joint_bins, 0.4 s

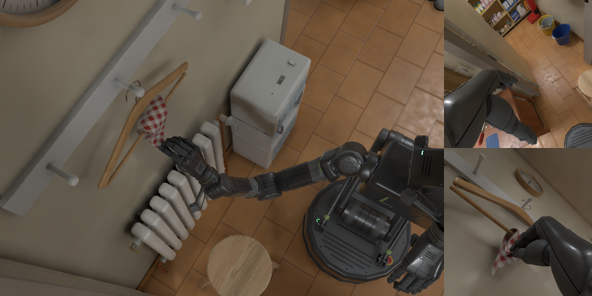R joints 49 38 28 95 95 34 -128, 388 -718 1262, -1 -98 17, 0 17 98, 0, tips 12 47 124, 21 50 125, 3 50 127, -12 47 121, -28 49 109. L joints 169 -9 -103 28 126 -115 41, 360 -27 1393, -9 0 -100, -100 0 9, 96, tips 15 12 123, 21 -106 124, 4 -106 125, -13 -107 122, -28 -104 102. Torso joints 191. Camera 661 -285 2447, -28 -22 -93, -52 85 -5

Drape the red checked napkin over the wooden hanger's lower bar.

128 128 128 128 128 128 128 1 127 123 131 128 131 129 128 131 129 128 130 128 127 130 128 128 128 128 128 128 128 128 255 128 128 128 128 128 128 128 128 128 128 128 128 128 128 128 128
